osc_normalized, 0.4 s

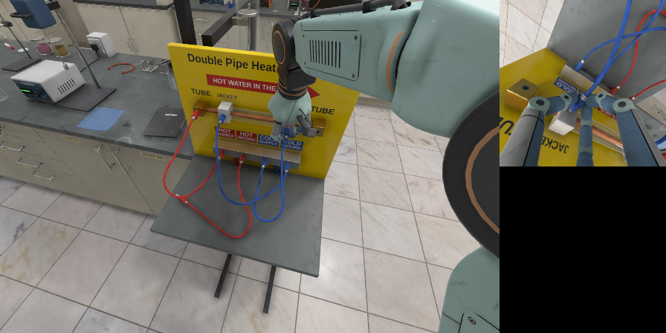R 509 250 1160, 24 1 -97, -8 100 -1, 10, tips 0 -17 146, 9 8 143, -3 9 142. Base. Head 14 49. Camera 46 229 1544, 64 16 -75, 25 -97 0

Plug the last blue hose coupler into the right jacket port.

[0.019, 0.000, -0.005, 0.000, 0.000, 0.000, 0.61, 0.000, 0.105, -0.097, -0.115, -0.069, -0.147, 0.116, -0.064, -0.144, 0.000, 0.000, 0.000, 0.000, 0.000]
